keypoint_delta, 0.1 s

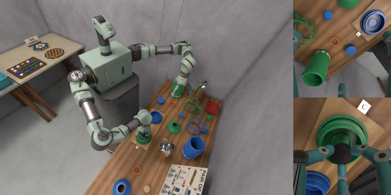R 18 945 421, 0 100 1, -89 0 47, 32, tips 0 -24 146, 20 12 145, -21 12 146. L 268 714 652, 0 100 0, -70 0 -71, 142, tips 0 82 147, 71 -41 147, -71 -41 147. Base. Camera 1025, 3 78 63, 100 -4 0

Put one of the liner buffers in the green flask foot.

R500501500489500504515501491t500510496i488494495m513493494 L500500500 B500500500
